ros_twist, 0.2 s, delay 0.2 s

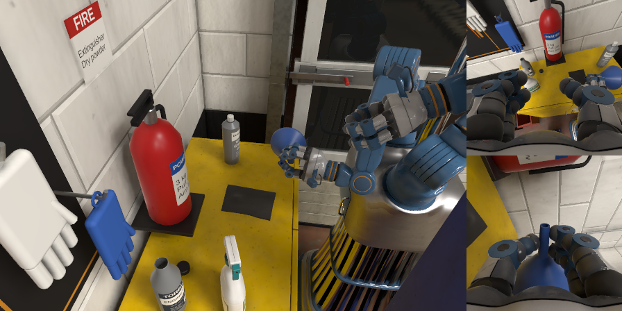R 413 150 227, 98 -21 4, -7 -16 99, 10, tips 0 -17 115, 15 15 117, -15 16 117. L 296 340 495, 87 0 -50, -9 -98 -15, 41, tips 0 32 116, 15 -32 117, -15 -32 117. Camera 447 876 861, 13 -74 -66, -99 -16 -1

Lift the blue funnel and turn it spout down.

right_twist: {linear: {x: 0.074, y: 0.139, z: 0.017}, angular: {x: -1.71, y: -0.06, z: 0.57}}
right_gripper: {position: 0.000}
right_thumb: {thumb_x: 0.000, thumb_y: 0.000, thumb_z: 0.000}
right_index: {index_x: 0.000, index_y: 0.000, index_z: 0.000}
right_middle: {middle_x: 0.000, middle_y: 0.000, middle_z: 0.000}
left_twist: {linear: {x: 0.000, y: 0.000, z: 0.000}, angular: {x: 0.00, y: 0.00, z: 0.00}}
left_gripper: {position: 0.034}
left_thumb: {thumb_x: 0.000, thumb_y: 0.005, thumb_z: 0.002}
left_index: {index_x: 0.000, index_y: -0.006, index_z: 0.002}
left_middle: {middle_x: 0.000, middle_y: -0.006, middle_z: 0.002}
